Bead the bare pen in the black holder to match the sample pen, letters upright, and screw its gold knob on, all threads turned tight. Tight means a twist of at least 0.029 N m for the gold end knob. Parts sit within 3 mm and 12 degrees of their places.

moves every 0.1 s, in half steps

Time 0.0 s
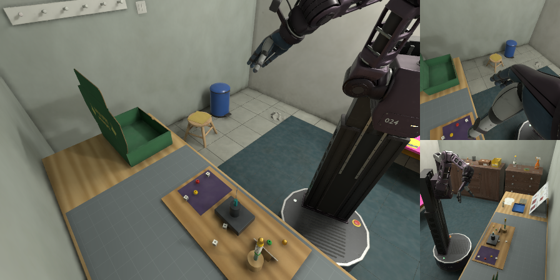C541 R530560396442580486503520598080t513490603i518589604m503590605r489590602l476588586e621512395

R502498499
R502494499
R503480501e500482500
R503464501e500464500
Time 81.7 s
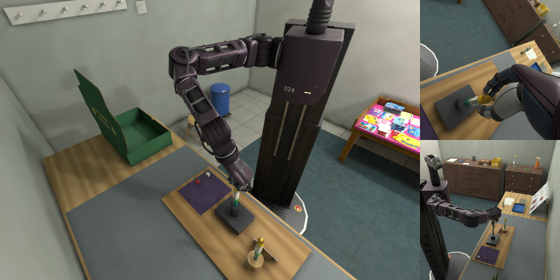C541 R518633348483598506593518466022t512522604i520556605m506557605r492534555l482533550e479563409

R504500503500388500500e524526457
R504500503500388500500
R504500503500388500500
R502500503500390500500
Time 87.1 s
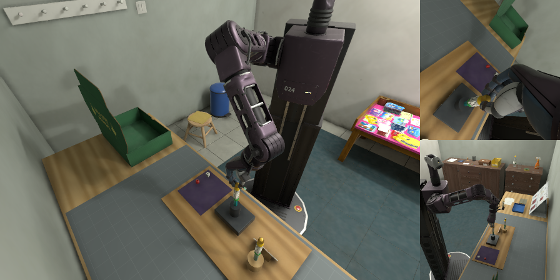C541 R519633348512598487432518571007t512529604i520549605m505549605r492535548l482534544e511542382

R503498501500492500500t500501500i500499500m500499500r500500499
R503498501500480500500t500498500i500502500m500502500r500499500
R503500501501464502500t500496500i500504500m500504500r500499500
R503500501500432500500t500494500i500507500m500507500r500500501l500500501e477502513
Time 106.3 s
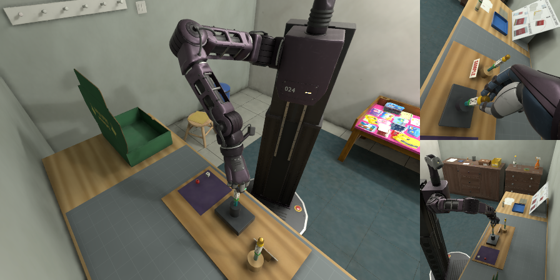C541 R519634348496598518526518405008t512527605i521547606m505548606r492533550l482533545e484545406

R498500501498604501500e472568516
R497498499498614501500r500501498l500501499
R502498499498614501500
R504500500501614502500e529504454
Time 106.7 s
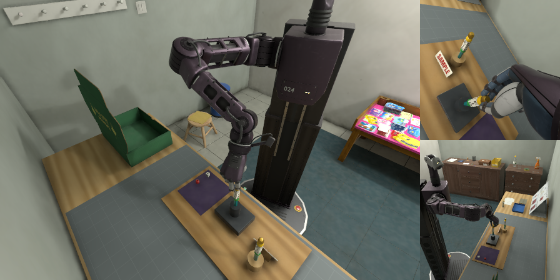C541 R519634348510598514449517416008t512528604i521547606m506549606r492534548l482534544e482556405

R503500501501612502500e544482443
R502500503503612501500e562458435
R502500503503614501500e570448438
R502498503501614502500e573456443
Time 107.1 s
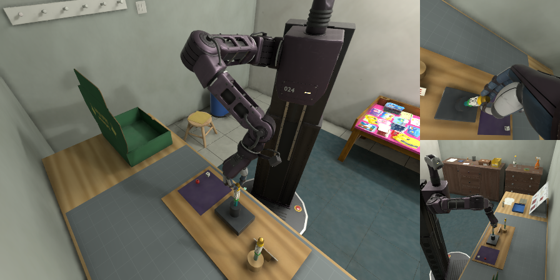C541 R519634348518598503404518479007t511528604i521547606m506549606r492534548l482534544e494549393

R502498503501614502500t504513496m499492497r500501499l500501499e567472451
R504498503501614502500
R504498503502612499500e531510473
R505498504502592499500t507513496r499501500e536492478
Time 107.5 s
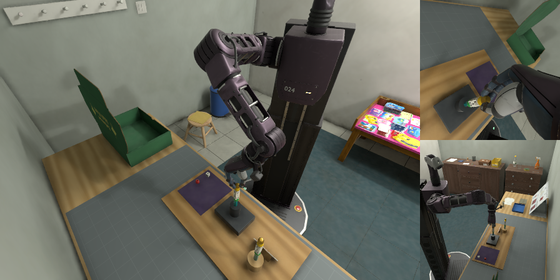C541 R519634348515598490418518554007t510528604i521547605m506550606r492535547l482535543e503547385

R506498503502566499500e559466474
R507498501500538500500e549468482
R504496500
hold
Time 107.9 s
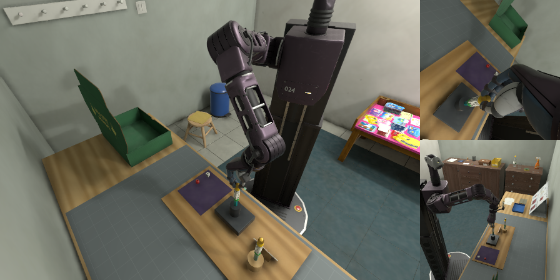C541 R519634348512598487433518572006t512529604i521547605m506549606r491536547l482535543e512542382

hold
hold
hold
R503494501t505511496i497494497
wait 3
Rt503509498i499495499m499494497
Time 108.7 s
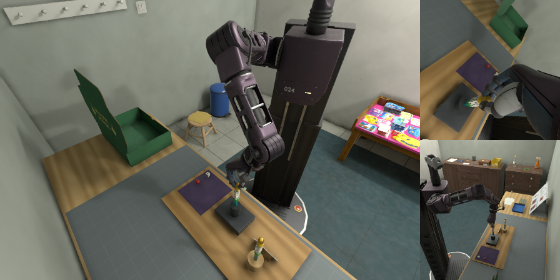C541 R519634348512598487432518571007t513529604i520548605m506549606r491536547l482535543e511542382

R504492503t501503499i500498499m500498499
Rt500499500i500501500m500501500
R504488503500498500500t500497500i500503500m501503500
R502468503497488502500t500495500i500505500m500504500
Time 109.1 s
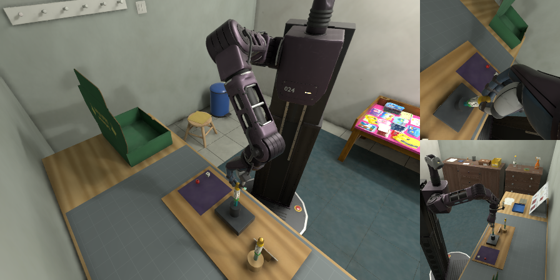C541 R519633348512598487432518571010t513527604i520549605m505551607r491536547l482535543e511541383

R503452505495474503500t500483499i501517499m500517498r500500501l500499503
R506458515490458503500t500483500i500518500m500517499r500498505e483460530
R507472521488448502500t500487500m500513499r500499504l501498505e465474536
R507480526486444503500l500500503e461482538
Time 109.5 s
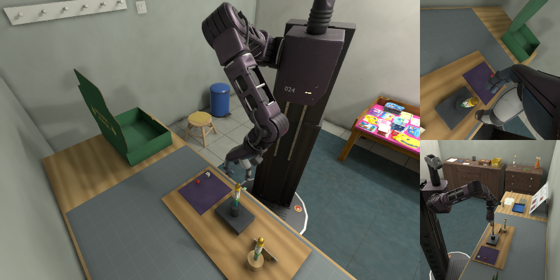C541 R519625350514598485418520553040t513513604i520565605m506567606r491534550l481534545e508533388

R507482526484444504500r500500502l500500502e471478534
R510484526487444505500l500500501e468484536
R510484526487446505500r500500502l500500501e458496540
R510484526486446503500e449508544
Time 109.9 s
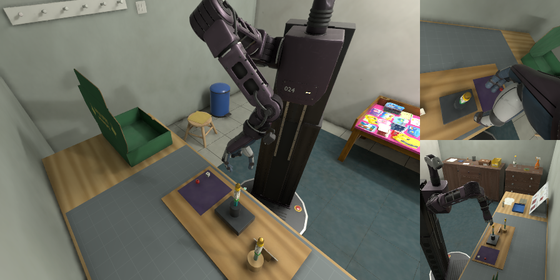C541 R521621356518596481402520508047t513509604i520568606m506569606r491534553l481533548e500530396

R507486526486448503500r500500502l501500501e451508544
R506488519489456504500e465504536
R506490515492468502500e471508530
R507494508497482502500r500500501l500500501e481508520
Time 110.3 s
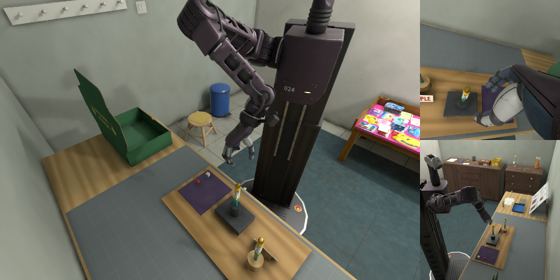C541 R522618360523595479405517476047t513509604i520568606m506569606r491534554l482533549e492531404

hold
Rl500499501
hold
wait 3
R500502500
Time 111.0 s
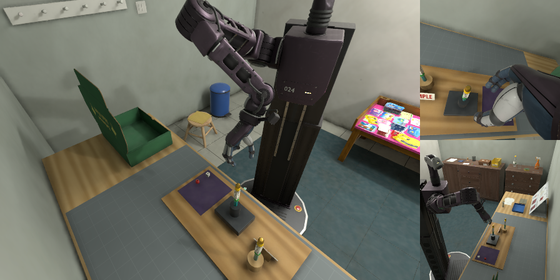C541 R522618360523595479405517473047t513509604i520568606m506569606r491534555l482533550e491532405

hold
R502502499
hold
hold
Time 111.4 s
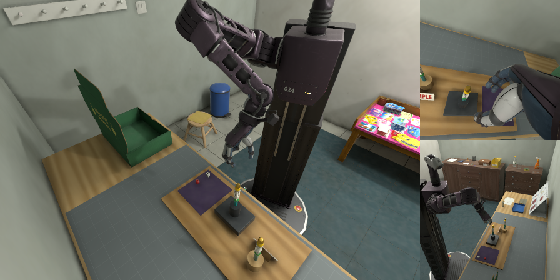C541 R522619360523595479405517473047t513509604i520568606m506569606r491534555l482533550e491533405

hold
hold
hold
hold
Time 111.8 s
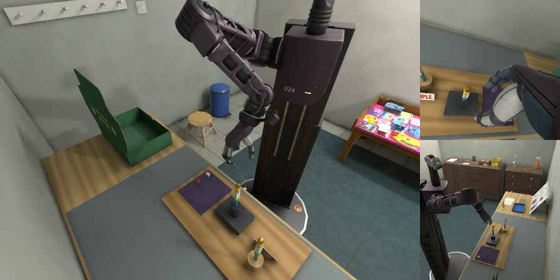C541 R522619360523595479405517473047t513509604i520568606m506569606r491534555l482533550e491533405

hold
hold
hold
hold
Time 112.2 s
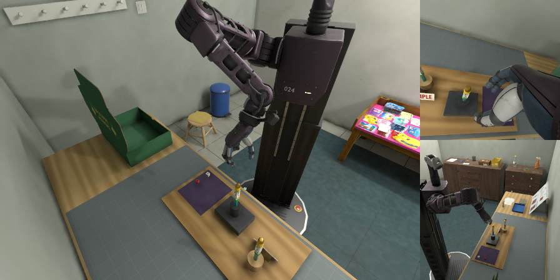C541 R522619360523595479405517473047t513509604i520568606m506569606r491534555l482533550e491533405

done
